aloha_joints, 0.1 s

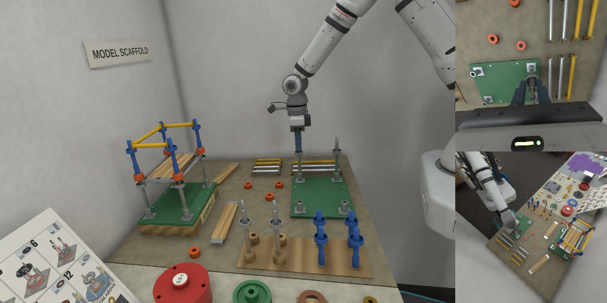R joints 6 27 113 0 40 -21, 538 -48 953, 0 0 -100, 27 -96 0, 22. Torso joints 528. Base. Camera 263 864 1317, 50 -79 -35, -86 -49 -14
[0.100, 0.470, 1.979, -0.004, 0.693, -0.374, 0.20, 0.528, 0.000, 0.000, 0.000]

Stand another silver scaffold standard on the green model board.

[0.099, 0.424, 1.960, -0.003, 0.758, -0.373, 0.20, 0.528, 0.000, 0.000, 0.000]
